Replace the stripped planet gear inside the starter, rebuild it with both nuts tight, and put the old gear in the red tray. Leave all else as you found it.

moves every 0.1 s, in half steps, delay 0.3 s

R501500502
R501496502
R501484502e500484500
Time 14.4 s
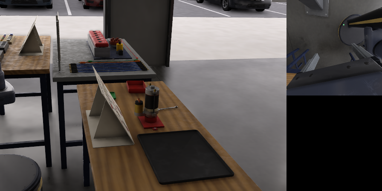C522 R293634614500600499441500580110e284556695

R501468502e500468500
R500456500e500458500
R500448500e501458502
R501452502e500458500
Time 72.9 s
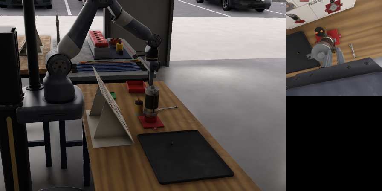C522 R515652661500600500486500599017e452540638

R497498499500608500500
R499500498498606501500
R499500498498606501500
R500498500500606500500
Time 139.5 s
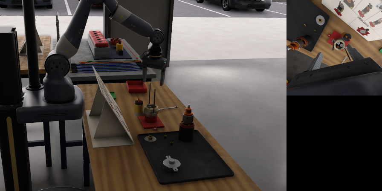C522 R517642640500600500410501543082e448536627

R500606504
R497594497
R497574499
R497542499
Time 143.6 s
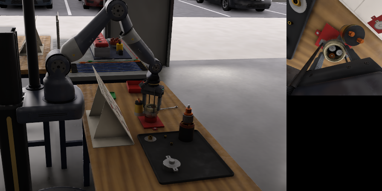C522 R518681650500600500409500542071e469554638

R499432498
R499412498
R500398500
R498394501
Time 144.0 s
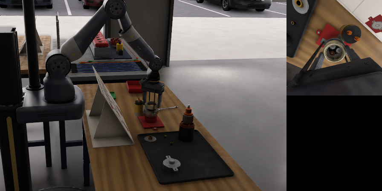C522 R518676650500600500409500542071e467552637

R497394499
R502400490
R514434459
R526472427
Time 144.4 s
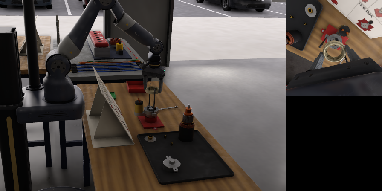C522 R518654650501600500409501542071e456542634

R533502407
R536520403
R534530404500500500500
R533538407
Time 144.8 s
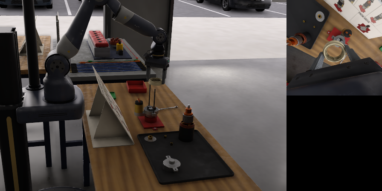C522 R521642641500600500409500542071e450538629

R532546409
R533550411
R531552412
R529554413
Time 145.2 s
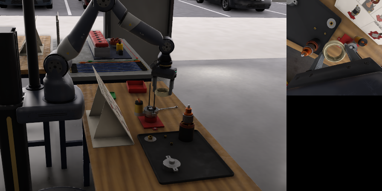C522 R529649618499600500409499542071e458542621

R530552414
R530552414
R529552413
R531552412
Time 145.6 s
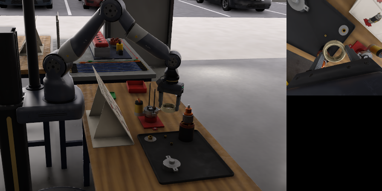C522 R536661599499600500409499542071e468551611

R530552414
R528556420
R521570438
R513584461
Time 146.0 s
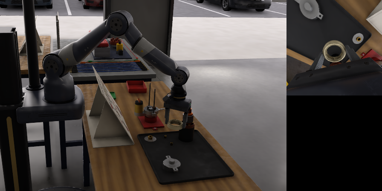C522 R543673580499600500409499542071e476564601

R505586482
R501574497
R498548501
R498524501
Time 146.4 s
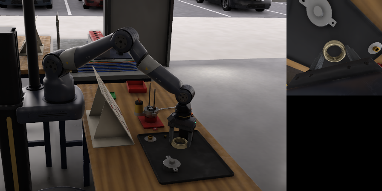C522 R547690568499600500409499542071e483579592

R498508501
R498502501502500499511
hold
R498500501500500500500
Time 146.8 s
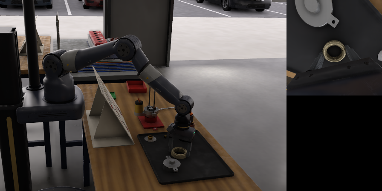C522 R547699568500600500409500542071e486587591

hold
hold
hold
hold
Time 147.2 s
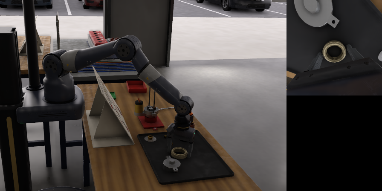C522 R547699568500600500409500542082e486587591

hold
R497498503
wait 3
R498466501
R498432501500502500500
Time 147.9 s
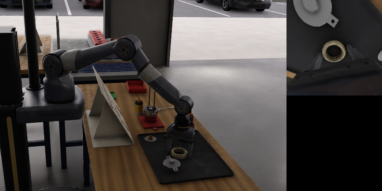C522 R547699568500600500409500542082e486587591

R496406506498508501500
R492400517496514502460
R487402539496520502460
R480410557495524504460
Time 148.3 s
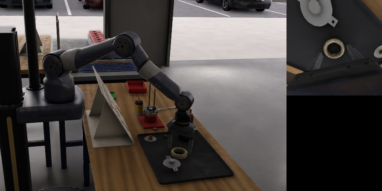C522 R547692568500600500410500543082e484582592

R477416567495526504460
R477418572495526504463
R474420575495526504500
R472426576496526506500
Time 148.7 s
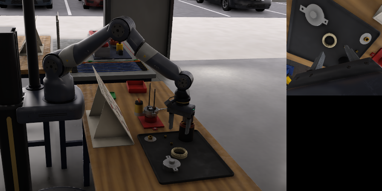C522 R545672576498600497417500555063e478567598

R471442583496524506500
R469458593496524506500
R468470600496526506500
R467474602496526506500
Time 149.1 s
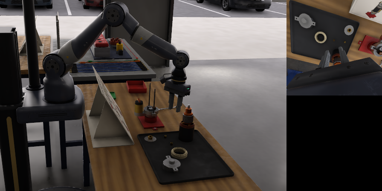C522 R540655592495600494429500571027e470554609

R467476602498526505500
R465476603498526505500
R466478601498526505500
R466478601498526505500
